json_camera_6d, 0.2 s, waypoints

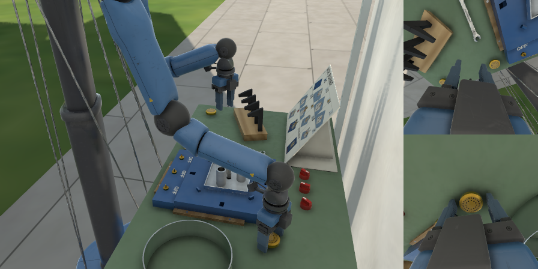R 196 296 953, 1 85 52, -69 38 -61, 72. L 91 -117 1318, 2 85 52, -80 32 -51, 44. Base. Camera 768, -1 -85 -52
{"right": {"position": [0.196, 0.296, 0.953], "rotation": [0.722, 0.350, -0.597, -0.692, 0.382, -0.612], "gripper": 0.072}, "left": {"position": [0.091, -0.117, 1.318], "rotation": [0.601, 0.407, -0.688, -0.799, 0.322, -0.507], "gripper": 0.044}, "base": [0.000, 0.000, 0.000]}

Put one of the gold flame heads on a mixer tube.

{"right": {"position": [0.197, 0.296, 0.953], "rotation": [0.717, 0.353, -0.601, -0.697, 0.380, -0.608], "gripper": 0.038}, "left": {"position": [0.091, -0.117, 1.318], "rotation": [0.601, 0.407, -0.688, -0.799, 0.322, -0.507], "gripper": 0.044}, "base": [0.000, 0.000, 0.000]}
